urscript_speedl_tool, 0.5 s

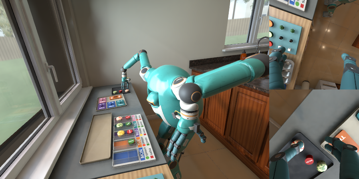R -159 523 1516, -1 100 -3, -53 -4 -85, 58, tips 0 -38 146, 12 37 147, -12 37 146. L 173 413 405, 1 100 -1, 92 -1 40, 126, tips 0 83 141, 12 -82 142, -12 -82 142. Base. Camera 604, -3 34 94, 100 9 0

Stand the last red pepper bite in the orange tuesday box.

speedl(in_tool([-0.048, -0.123, -0.002, 0.00, 0.00, 0.00]), a=5) # right
rq_move(137) # right
set_thumb([0.000, 0.000, 0.000]) # right
set_index([0.000, 0.000, 0.000]) # right
set_middle([0.000, 0.000, 0.000]) # right
speedl(in_tool([0.000, 0.000, 0.000, 0.00, 0.00, 0.00]), a=5) # left
rq_move(0) # left
set_thumb([0.000, 0.000, 0.000]) # left
set_index([0.000, 0.000, 0.000]) # left
set_middle([0.000, 0.000, 0.000]) # left
set_base([0.000, 0.000, 0.000])
